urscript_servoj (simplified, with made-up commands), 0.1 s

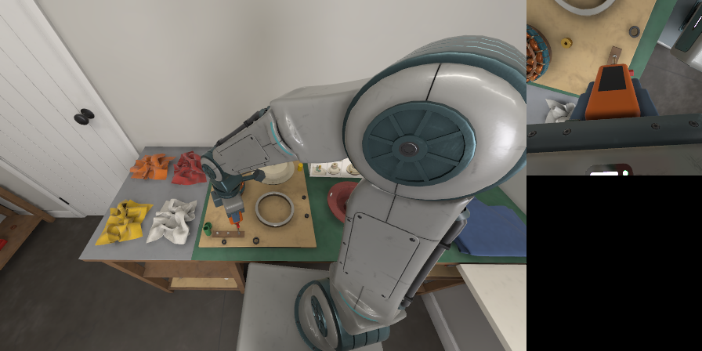R joints -17 9 37 128 -8 45 120, 285 281 186, 0 0 -100, -87 -49 0, 42. Torso joints 530. Base. Camera 0 158 717, 64 7 -77, 10 -99 0
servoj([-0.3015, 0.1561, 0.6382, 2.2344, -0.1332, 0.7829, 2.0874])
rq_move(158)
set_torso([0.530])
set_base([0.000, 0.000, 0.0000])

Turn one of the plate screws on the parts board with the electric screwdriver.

servoj([-0.3002, 0.1484, 0.6403, 2.2328, -0.1264, 0.7906, 2.0834])
rq_move(181)
set_base([0.000, 0.000, 0.0005])
